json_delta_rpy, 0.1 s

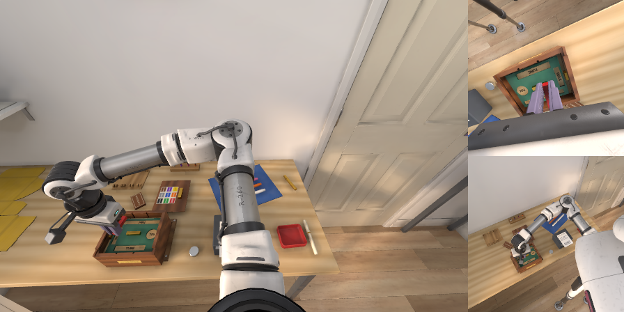R 391 439 142, 1 0 -100, -17 98 0, 11. Base. Camera 251 25 654, 72 22 -65, 30 -96 0

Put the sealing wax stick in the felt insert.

{"arm": {"position": {"x": -3.5, "y": 6.6, "z": -4.5}, "rotation": {"roll": -0.1, "pitch": 0.0, "yaw": 2.2}, "grip": 0.08}}
